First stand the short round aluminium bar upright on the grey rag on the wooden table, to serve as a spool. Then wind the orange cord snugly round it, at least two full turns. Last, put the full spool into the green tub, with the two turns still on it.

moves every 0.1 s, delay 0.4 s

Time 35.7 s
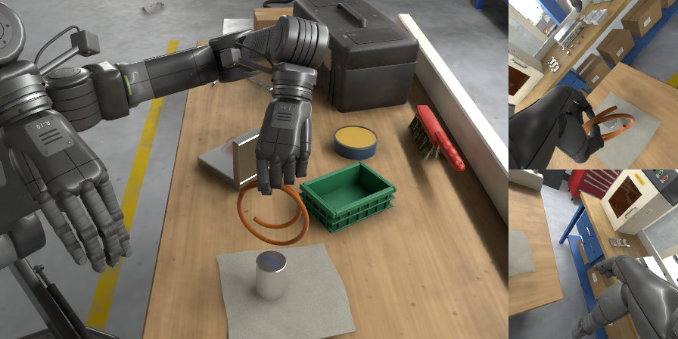C536 R454602368500600500573500432096t515488623i521606624m504606625r487607622l472604602e379567330 L508626416500600500524500597004t519467607i519442608m506455564r490458558l478459552e491609504

L495526485502500499500e504501492
L493518478503500499500e509502482
L492513474504500499500
L492511473506500498500
L492512473508500498500
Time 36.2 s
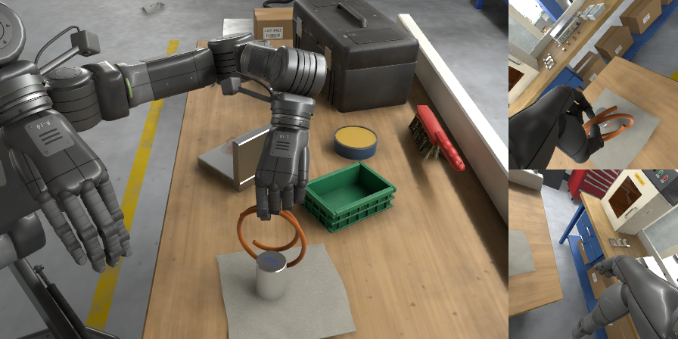C536 R454602368500600500573500432096t515488623i521606624m504606625r487607622l472604602e379567330 L508638415500600500524500597004t519467607i519442608m506455564r490458558l478459552e490612506

L492513475510500497500
L492515477511500497500
L493516479513500496500
L493517481514500496500
L493519485515500496500
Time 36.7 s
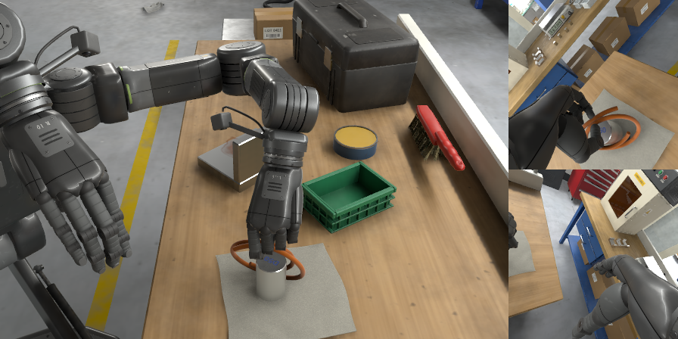C536 R454602368500600500573500432096t515488623i521606624m504606625r487607622l472604602e379567330 L505647403502600509524491597004t519467607i519442608m506455564r490458558l478459552e495612495

L493520489515500496500
L493520493513500496500e502497472
L493519496511500496500
L493517500508500497500
L493515503505500499500
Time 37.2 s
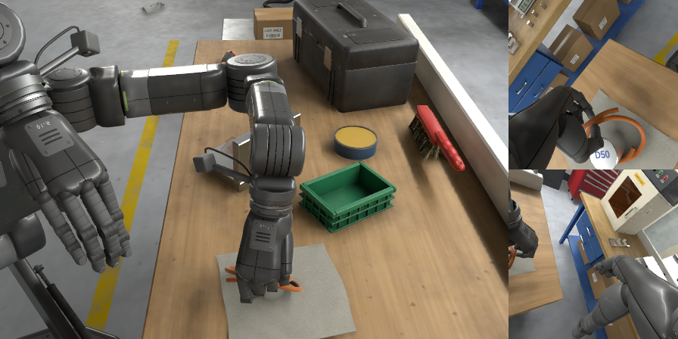C536 R454602368500600500573500432096t515488623i521606624m504606625r487607622l472604602e379567330 L502655394507595531523468592003t519467607i519442607m506455564r490458558l478459552e500611477

L493514504503500499500
L494513504i500504499
L496508503501500500500
hold
Lt500496498
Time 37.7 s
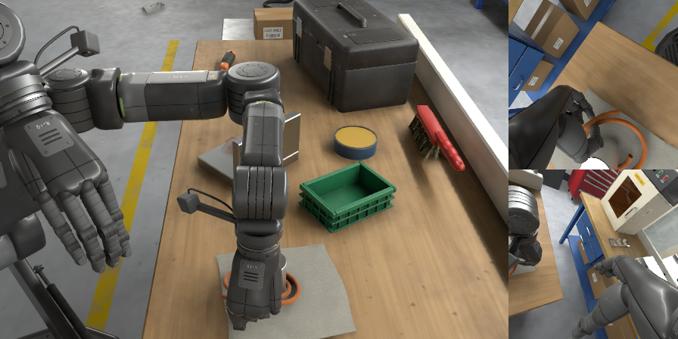C536 R454602368500600500573500432096t515488623i521606624m504606625r487607622l472604602e379567330 L499665393512587547521452585003t518467607i519443607m506455564r490458558l478459552e500611467

hold
Li501505498
hold
L498499498t500497498i500503499m500500501l500500501
L498498496t500502500i500496500m500499503r500500503l501502502
L497498494t499507500i498489500m500501507r500501504l501502504
L497496494t499509499i498487500m500501509r500501507l501502506
L497492493
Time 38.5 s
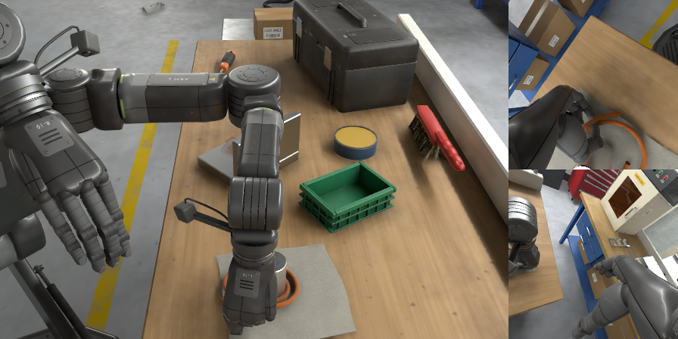C536 R454602368500600500573500432096t515488623i521606624m504606625r487607622l472604602e379567330 L498668394512587549521450584002t518467607i519444608m506455564r490458558l478459552e500613468

L497486491i499494500m500501503r500500504l500500503
L497481491499501500500i500498500m500500501
L497478493498501500500t500501500l500500501
L498473496494503502500
L499466500488506504500
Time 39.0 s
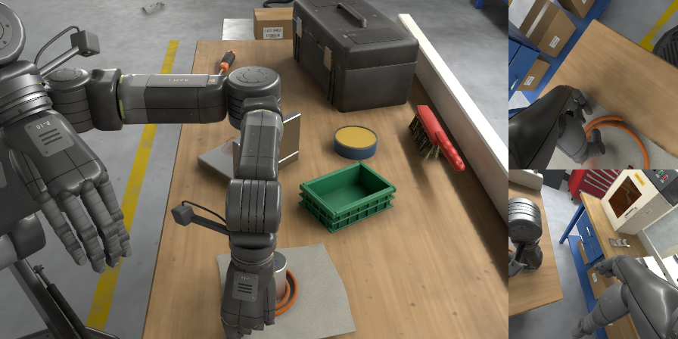C536 R454602368500600500573500432096t515488623i521606624m504606625r487607622l472604602e379567330 L498667392511587549521450584017t517475606i517431608m506456573r490459564l479461558e500613465

L501461503484508505500e500493525
L502459505482508506500e499494528
L502463505484507505500
L502471503487506504500
L500483502492504503500
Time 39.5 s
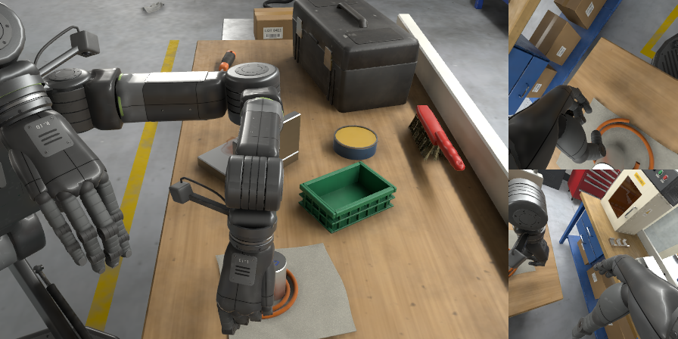C536 R454602368500600500573500432096t515488623i521606624m504606625r487607622l472604602e379567330 L497658388512589543524455586019t517477606i517429608m506456574r490459566l478461560e500610466

L500492500
hold
hold
hold
hold
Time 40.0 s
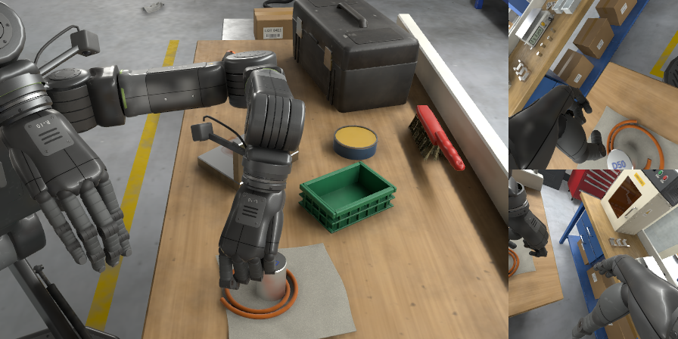C536 R454602368500600500573500432096t515488623i521606624m504606625r487607622l472604602e379567330 L498641389507598516538482591019t517477606i517429608m506456574r490459566l478461560e499608476

Lt501502504i500497506m500500505
Lt501511514i501486515m499495523
Lt502523518i501473516m499472544
Lt498531512i504471509m500448544
Lt498524503i505484502m501448526
Lt497512499i506492499m502463507
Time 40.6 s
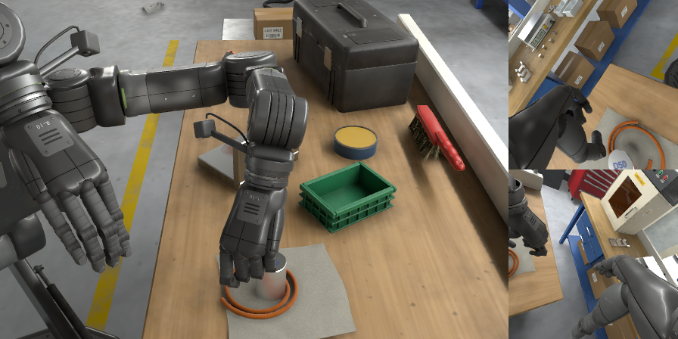C536 R454602368500600500573500432096t515488623i521606624m504606625r487607622l472604602e379567330 L498641389507599516538483591021t517478608i517427612m506457577r490459566l478461560e499608476

Lt499505499m501482500
Li502496499
hold
hold
hold
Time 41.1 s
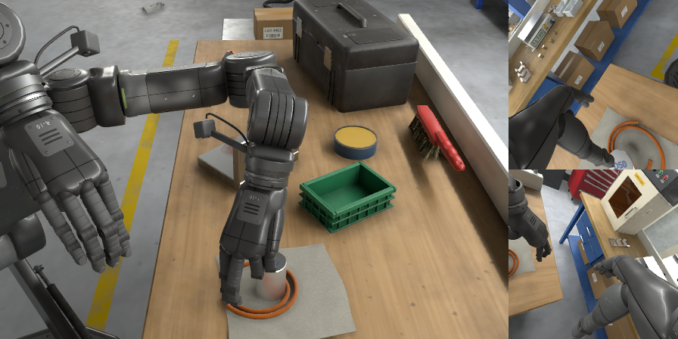C536 R454602368500600500573500432096t515488623i521606624m504606625r487607622l472604602e379567330 L498641389507599516538483591096t516511623i523397625m506399625r490459566l478461560e499608476

Ri499500500m500493500r500499500
Ri497500500m500467494r500480501l501492504
Ri495500500m501444473r501448487l503463506
Ri495500500m502449457r502437457l507439486
Rm501471460r502457447l506446460
Rm501491478r502485460l505472455
Rr501499486l501496473
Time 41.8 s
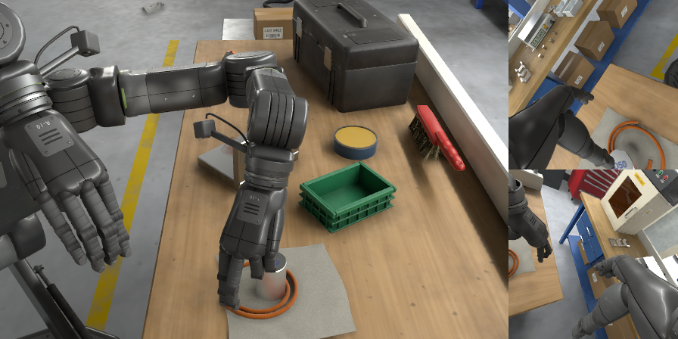C536 R454602368500600500573500432096t515488623i520606624m504595625r487602622l472603603e379567330 L498641389507599516538483591096t515512623i524394624m506394625r490459566l478461560e499608476

Rm500500494r500500498l500500491
Rr500500498
Rl500500498
hold
Rr500500498l500500498
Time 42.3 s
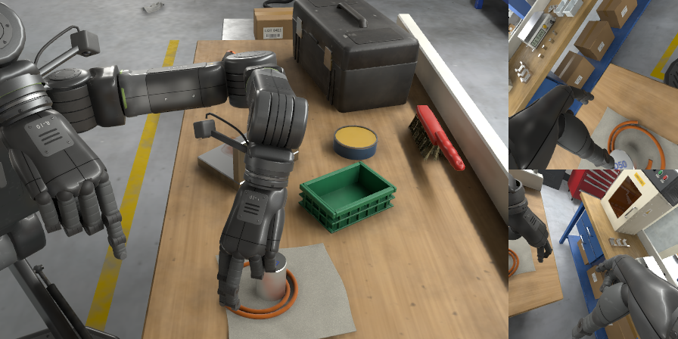C536 R454602368500600500573500432071t515488623i515605624m506543579r490540569l479538565e379567330 L498641389507599516538483591096t515512623i524394624m506394625r490459566l478461560e499608476

Rl500500498
R498500500500501500500t500503501i500491502 L499499502t500492501i500506501m500504500
R497502500499505502500t500509502i500486502 L502498509499503500500t500491501i500511501m500509500
R494506500499510504500t500511501i500484501 L507498518498506501500t500492501i500512501m500512500
R492511501498516506500t500512501i500488500e505485517 L514497532496511502500t499494500i500505500m500510500
R489516501497522508500t500510500i500489500e503476526 L519498542495514504500t499495500i500503500m500505500
R487518500497527510500t500510500i500488500e507475533 L523497551495517504500i500501500m500501500
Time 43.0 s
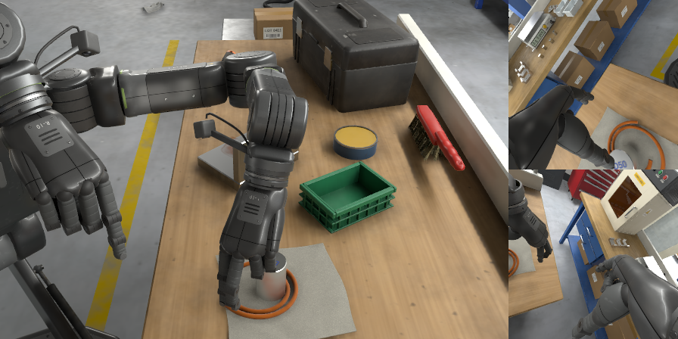C536 R454602368500600500573500432070t515488623i515604624m506544574r490540566l478539560e379567330 L498641390507598516538483591096t515511623i524396625m506394625r490459566l478461560e499608477

R486520499497529510500t500510500i500488500e510480534 L525497553495518504500t500492501i500505500m500503500r500500498l501499498
R487521498497530511500t500510500i500488500e516489530 L526497554495519504500t500499500i500501500m500501500r500501500l501500500
R486520498496530511500t500509500i500488500e519495528 L525498553495518504500
R487520499497529511500t500509500i500487500 L522503550496515503500l500500501
R488520500498529511500t500509500i500494500e526517509 L520509546498513502500
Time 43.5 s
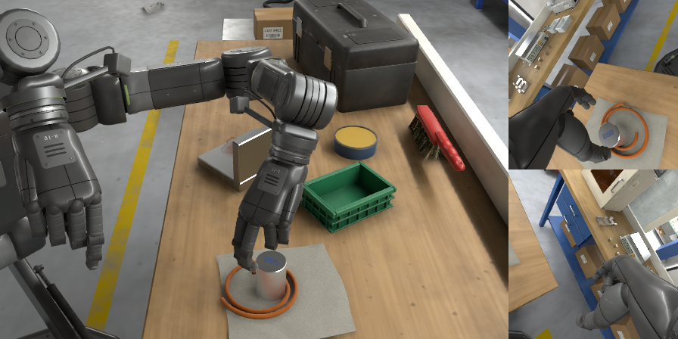C536 R450608368488599498550504413043t515505625i515581626m506544574r490540566l478539560e382559340 L506640405505600508555490583077t515499624i524407626m506407625r490459566l478461560e497611489

R490519500499530510500t500510500i500494500e526519506 L519513543500511501500
R492519500500530510500t500512500e521512513 L518516541501510500500
R495517501502530509500t500502499i500496499e517504520 L517516541501510499500
R496515504503530508500t501511497i502488496m500500499r500501499l501501498e515504520 L515517538500509499500
R499513504505530507500t500503500i500500499m501500500r500501500l501500500e515506518 L510520526500506500500
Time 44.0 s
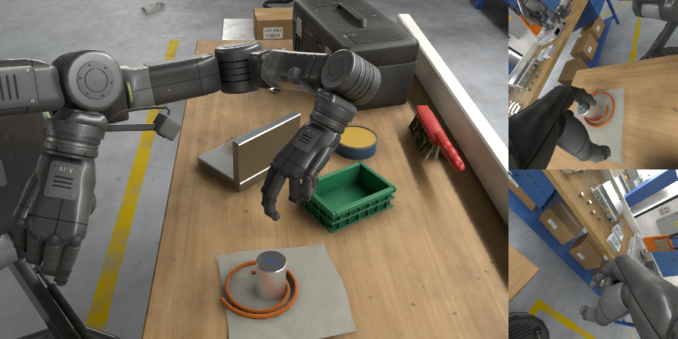C536 R444618368470595504500504400020t515519625i515564626m506544574r490540566l478539560e391558351 L518641431500600499576500565075t515498624i524408626m506408625r490460566l479461560e493614501

R500514504506530506500i500503501e515508515 L505524513501503500500
R502514504506530506500t499501501i499506502m500500501r500500501l500500501e514510511 L501527503
R502513505506531505500t500507498i501494499m500500499r500500499l500500499e512511505 L497525499
R501513506506531505500t500502500i500501500m499500500r500499500l500500499e510514496 L492518496
R501513506507531505500l500499500e508519483 L487509493
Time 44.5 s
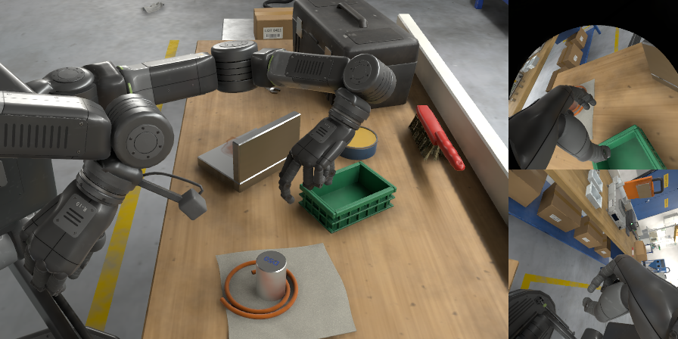C536 R441627370463590525450504414002t516532623i517554623m506544573r490540565l479539559e399562358 L526650449500600499585501553075t515498624i524408626m506408625r490460566l479461560e491615505

R502513506507530505500i499505501m500500501r500500501l500500501e503524470 L485502491
R504512506507530504500e500528462 L484499490
R507512508506531503500e495530459 L484498490
R509511510505531503500e492530461 L484498491
R512511512504532502500e491531463 L485499492
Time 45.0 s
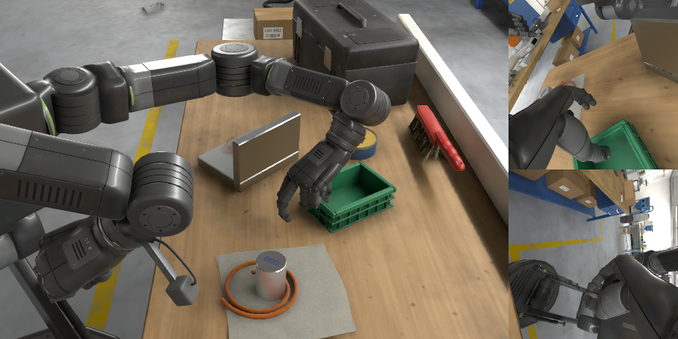C536 R444634373475583550413504451002t515534624i516559625m506544574r490540566l479539559e403568357 L525661449500600500586500552075t515498624i524408626m506408625r490460566l479461560e490618507

R515510513504532501500e488527467 L487498493t501499500
R518510513504532499500 L493494497
R521509514503532498500 L500488501
R522509516503532498500 L504483503
R522510517503532499500 L504479503
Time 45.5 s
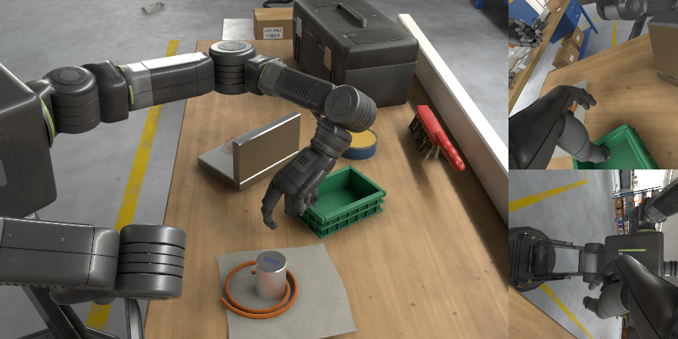C536 R449640378502577564400501501004t515533625i516561625m506544574r490540566l479539560e401581339 L517661444500600500586500552075t515499624i524408626m506408625r490460566l479461560e489617509

R523510518502531498500 L503473501
R524511519502530498500 L504470498
R525510521502528498500e501496502 L507467492
R525510522501526499500 L511466486
R526510524500522499500 L514465481
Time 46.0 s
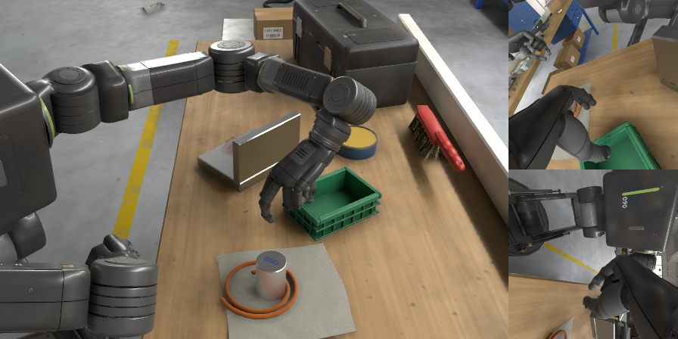C536 R461645386536573558415500553004t515533625i516561625m506544574r490540566l479539560e395586329 L517656444500600500586500552075t515498624i524408626m506408625r490460566l479461560e489617508

R526511526500519499500 L514469481
R527511527500517499500 L511474484
R526511527499515499500 L507482489
R524511526499514499500e519507519 L502490494
R522511524499512499500e518511517 L500495498
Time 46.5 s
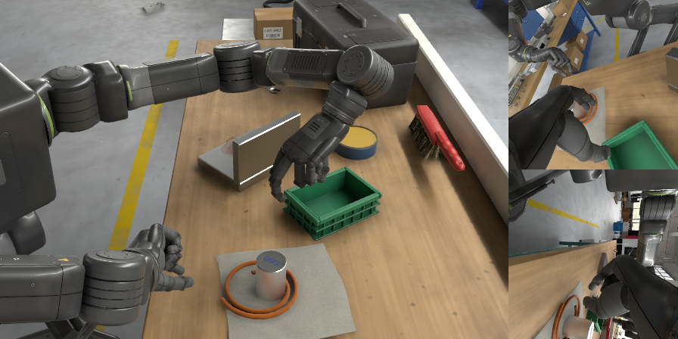C536 R475650395559571537448499585004t515533625i516561625m506544574r490540566l479539560e395585331 L522641440500600500586500552075t515498624i524408626m506408625r490460566l479461560e493613500

R520510520500509499500e517515514 Le500496500
R517509517500507499500e516515514
R516509516500506499500e514514514 L498499500
R515509515499506499500e514513515
R514510513499505499500e513514514
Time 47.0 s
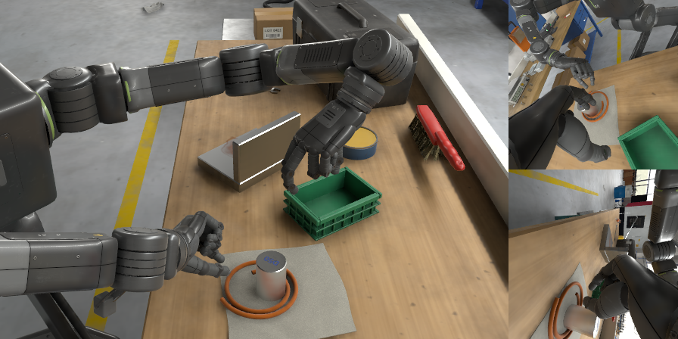C536 R488656407567571520472500596004t515533625i516561625m506544574r490540566l479539560e404588339 L526633435500600500586500552075t515498624i524408626m506408625r490460566l479461560e496611492

R512509511500504499500e510512512
R507504507e506507508
R501500502500501500500e504505504
Re501502501
hold
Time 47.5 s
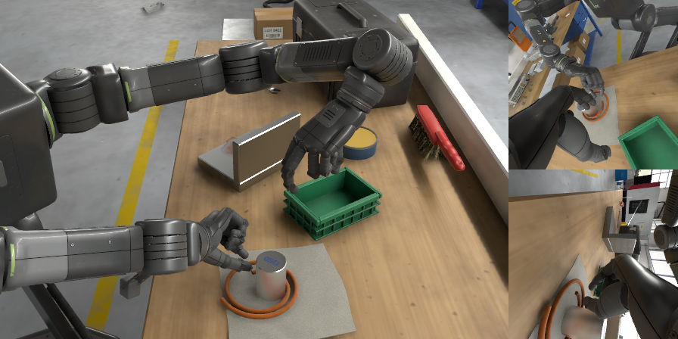C536 R497662414569571512482500598004t515533625i516561625m506544574r490540566l479539560e411595345 L526633435500600500586500552075t515498624i524408626m506408625r490460566l479461560e496610492

R498499500
hold
hold
hold
R498498500
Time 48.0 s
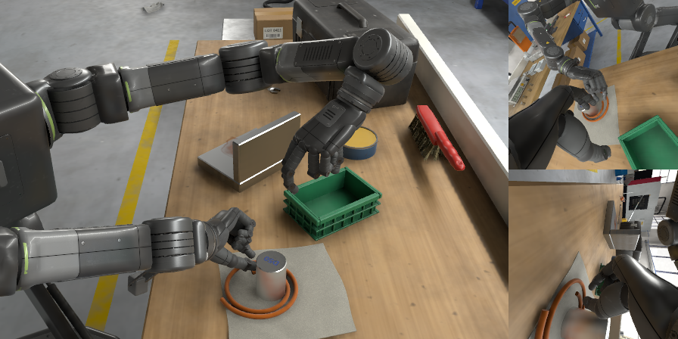C536 R499663416569571511484500599004t515533625i516561625m506544574r490540566l479539560e412596347 L526633435500600500586500552075t515498624i524408626m506408625r490460566l479461560e496609492

R497498500
hold
R498498500
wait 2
R501501499
R505505497
R506508496
R505509497e503516500
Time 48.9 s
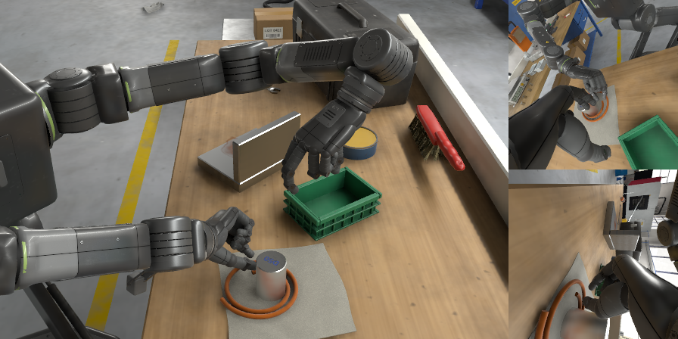C536 R499663416570571511484500599004t515533625i516561625m506544574r490540566l479539560e412596347 L526633435500600500586500552075t515498624i524408626m506408625r490460566l479461560e496610492

R502508499e502515499
R500507499e502513499
R499505499
hold
Rt500499500
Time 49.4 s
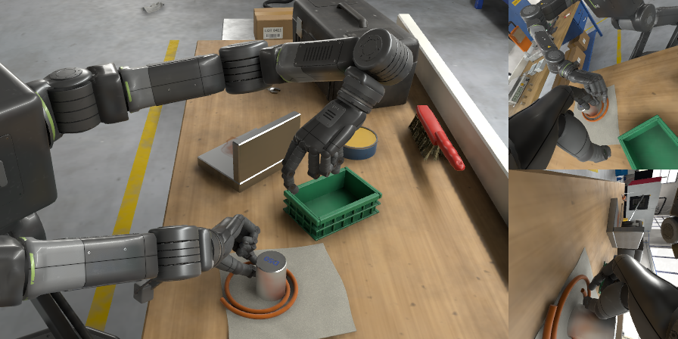C536 R501666415569571511484500599004t515533625i516561625m506544574r490540566l479539560e413600347 L526633435500600500586500552075t515498624i524408626m506408625r490460566l479461560e496609492

hold
Rt499498500i500499500
Rt499503500i500497500
Rt500504500i501495500
Rt500505500i501494500
Rt500505500i501493500
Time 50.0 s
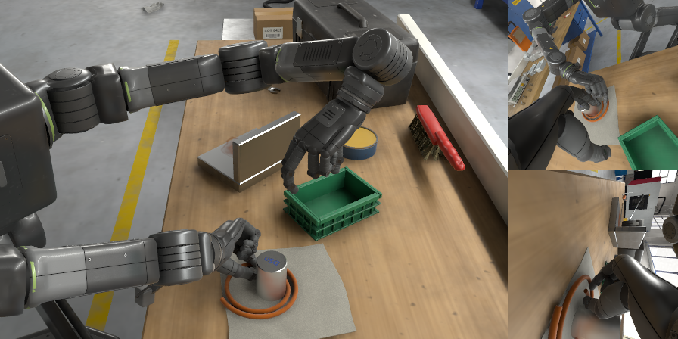C536 R501668415570571511484500599004t515534624i515561625m506544574r490540566l479539560e413603346 L526633435500600500586500552075t515498624i524408626m506408625r490460566l479461560e496610492

Rt500504500i501494500
Rt500506500i501493499
Rt500508500i501491498
Rt500509499i500496499
Rt500507497i501491497l500500499
